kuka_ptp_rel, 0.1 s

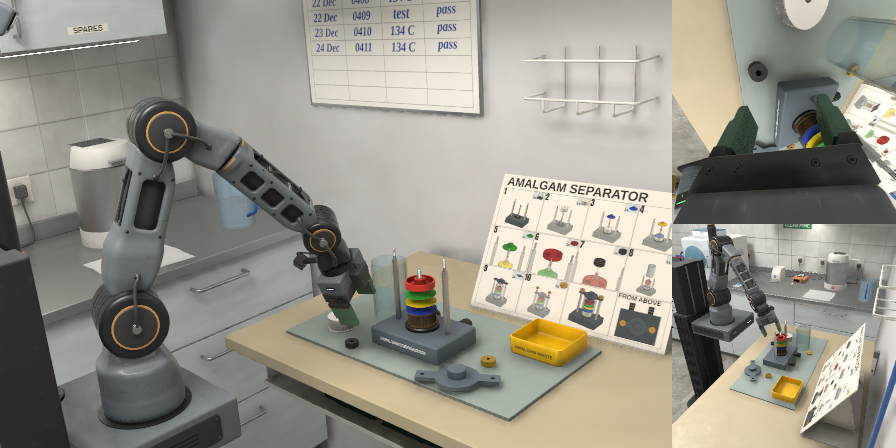R joints 18 12 126 23 21 35, 472 -108 105, 41 1 -91, 87 30 39, 74. Torso joints 536. Base. Camera -457 -1121 690, 63 72 -29, 73 -68 -9

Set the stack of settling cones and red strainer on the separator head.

PTP_REL {A1 1.53, A2 -0.79, A3 1.38, A4 12.83, A5 -1.53, A6 -5.09}
